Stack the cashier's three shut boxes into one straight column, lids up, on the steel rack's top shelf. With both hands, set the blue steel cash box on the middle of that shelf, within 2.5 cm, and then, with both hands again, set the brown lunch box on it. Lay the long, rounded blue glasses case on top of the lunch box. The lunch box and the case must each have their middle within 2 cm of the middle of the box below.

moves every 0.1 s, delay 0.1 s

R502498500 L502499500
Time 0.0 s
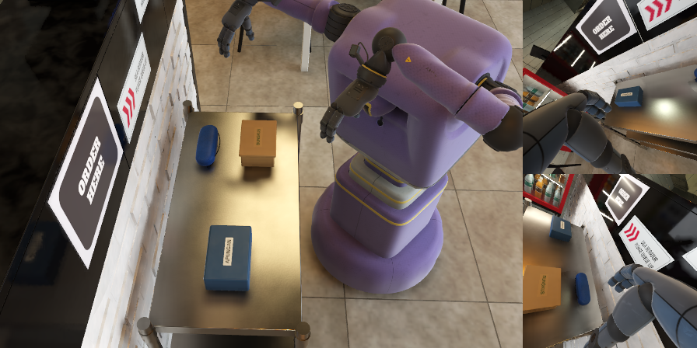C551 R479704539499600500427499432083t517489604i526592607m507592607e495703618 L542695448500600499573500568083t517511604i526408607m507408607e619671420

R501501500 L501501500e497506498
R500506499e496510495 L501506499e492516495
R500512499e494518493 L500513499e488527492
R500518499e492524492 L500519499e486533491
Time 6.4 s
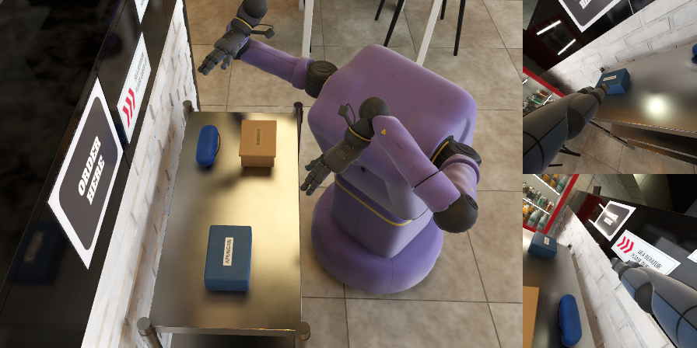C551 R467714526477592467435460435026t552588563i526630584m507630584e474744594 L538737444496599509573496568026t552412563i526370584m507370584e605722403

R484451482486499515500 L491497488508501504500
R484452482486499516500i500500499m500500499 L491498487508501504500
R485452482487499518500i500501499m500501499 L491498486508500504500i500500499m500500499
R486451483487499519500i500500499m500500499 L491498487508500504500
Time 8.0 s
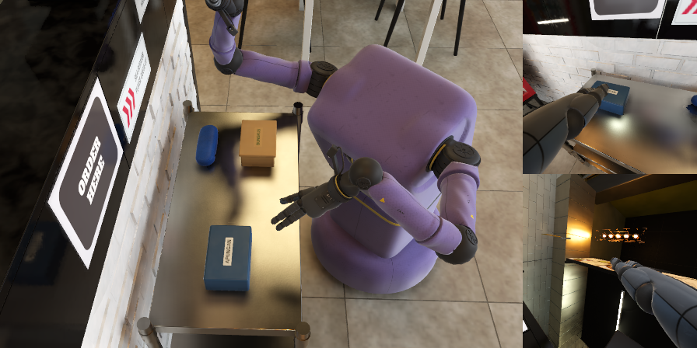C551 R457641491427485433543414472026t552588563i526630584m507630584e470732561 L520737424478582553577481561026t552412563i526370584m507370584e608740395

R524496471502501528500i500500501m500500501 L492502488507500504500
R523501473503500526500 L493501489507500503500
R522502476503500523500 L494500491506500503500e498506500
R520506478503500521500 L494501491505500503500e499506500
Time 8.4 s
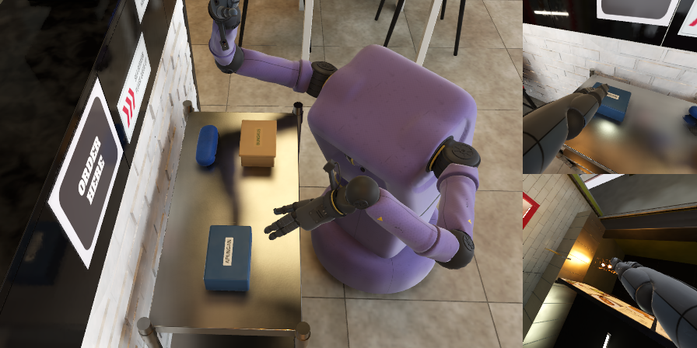C551 R467639479438459433574440470026t552588563i526630585m507630585e471728560 L515738419475574562578478559025t552412563i526371585m507371585e607745395

R519508478503500519500i500500499m500500499 L495502491505500503500e497507500
R516510480503501517500i500501499m500501499e513474511 L495502493505500502500e496508500
R519515476505501520500i500500499m500500499e512478502 L494501492506500503500e495508500
R523522469507501524500e513478495 L493502489507500503500
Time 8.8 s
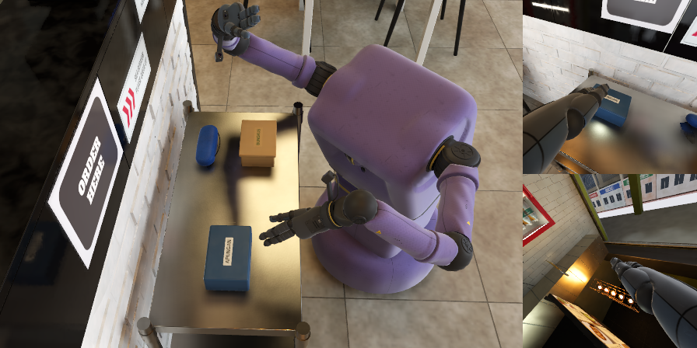C551 R474641469452445432587464467026t552588563i526630584m507630584e476717566 L513739415472568568579476557025t552412563i526371585m507371585e607747395

R525527466509501527500i500499501m500499501e512480489 L492503488508500503500
R524532465510501527500e508486482 L492503488508500504500
R521536465511501527500e506491480 L492504487508500504500
R519538466511501526500e506492478 L492504487508500504500
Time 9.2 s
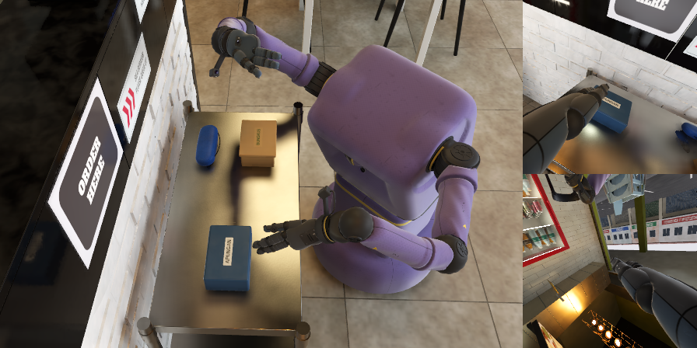C551 R484653455473440425593504463026t552588563i526629585m507629585e481709564 L509740411469559575580473553025t552412563i526371585m507371585e605751395

R516540468511501526500e507492479 L492505488508500504500
R514541470511501525500e506494478 L492504488508500504500
R511542471512502525500e508493477 L492505488508500503500
R508545472513502524500 L492505488507500503500
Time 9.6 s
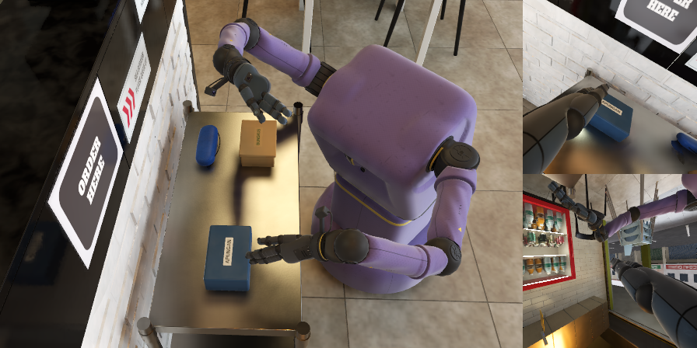C551 R491671440494446416583544466026t552588563i526629585m507629585e484706556 L505742405467547582582471550025t552412563i526371585m507371585e603754396

R504545475513502524500e509495478 L492505488507500504500
R501546477514503524500e506499476 L492505488508500504500
R498547478515503525500e507500475 L492506488508500504500
R495547480515504525500e507501474 L492506488508500504500
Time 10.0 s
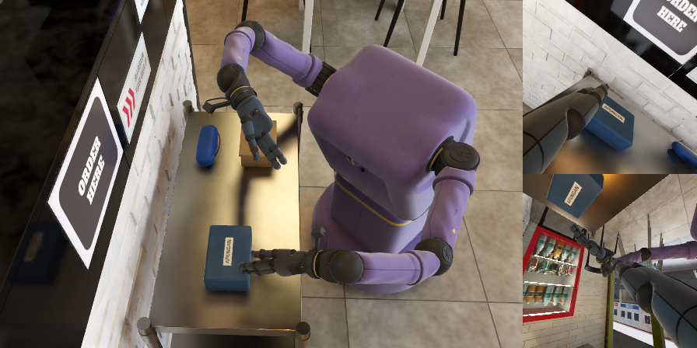C551 R493691428507464407560576475026t552588563i526629585m507629585e487703548 L500744400465536587584470546025t552412563i526371585m507371585e599757398

R492546483515504524500e507502474 L493507489508500503500
R489545485516505524500e507504474 L494506490507500503500
R486542488517506524500e507506474 L494504492506500503500
R483540490517506523500e507507473 L495503493505500503500
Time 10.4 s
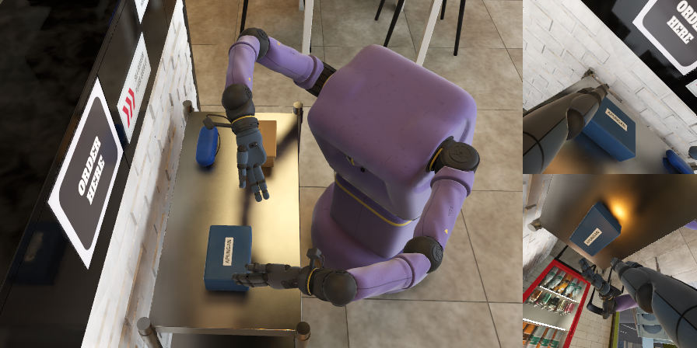C551 R489715419510493401522597495026t552588563i526629585m507629585e491704536 L496747394464522591585469542025t552412563i526371585m507371585e593759401

R481537494516507523500e506508475 L496503495504500502500
R481533497516508522500e506509476 L498502496503500502500
R482526499514507519500e505510478 L499502498503500501500
R487516500510505514500e504508482 L500500500
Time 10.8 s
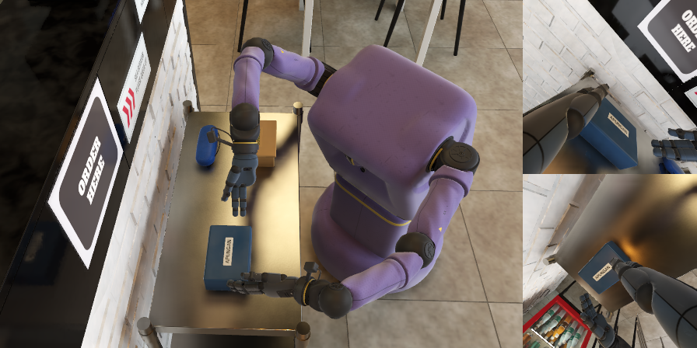C551 R481730417499516401494599516026t552588563i526629585m507629585e494705529 L494749391464516592586469540025t552412563i526371585m507371585e590758403

R493508501506503508500e502507488 L501499501
R497502501503502503500e500507492
R500500501501501501500
hold
